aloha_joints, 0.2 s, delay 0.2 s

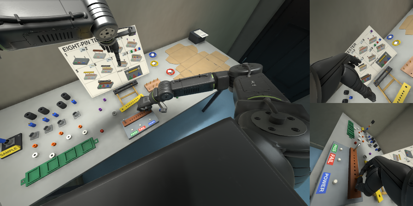R joints 58 53 -93 116 60 -31 -1, 405 -89 861, 3 8 -100, 37 92 8, 0, tips 15 30 90, 17 45 92, 6 37 57, -8 34 51, -17 33 47. L joints 111 10 -106 89 74 -71 84, 567 -47 1121, 0 0 -100, -100 0 0, 81, tips 13 10 103, 18 -89 104, 3 -90 105, -11 -90 102, -24 -88 86. Torso joints 779. Base. Camera 116 -29 1433, 47 -21 -86, -40 -92 0
[1.945, 0.171, -1.856, 1.545, 1.297, -1.245, 1.458, 1.00, 0.013, 0.010, 0.103, 0.018, -0.089, 0.104, 0.003, -0.090, 0.105, -0.011, -0.090, 0.102, -0.024, -0.088, 0.086, 1.012, 0.931, -1.627, 2.016, 1.046, -0.549, -0.019, 0.00, 0.015, 0.030, 0.090, 0.017, 0.045, 0.092, 0.006, 0.037, 0.057, -0.008, 0.034, 0.051, -0.017, 0.033, 0.047, 0.779, 0.000, 0.000, 0.000]

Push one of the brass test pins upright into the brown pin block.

[1.945, 0.171, -1.856, 1.545, 1.297, -1.245, 1.458, 1.00, 0.013, 0.010, 0.103, 0.018, -0.089, 0.104, 0.003, -0.090, 0.105, -0.011, -0.090, 0.102, -0.024, -0.088, 0.086, 1.009, 0.924, -1.625, 2.014, 1.038, -0.552, -0.011, 0.00, 0.015, 0.033, 0.089, 0.017, 0.043, 0.090, 0.006, 0.037, 0.057, -0.008, 0.035, 0.051, -0.017, 0.034, 0.046, 0.779, 0.000, 0.000, 0.000]
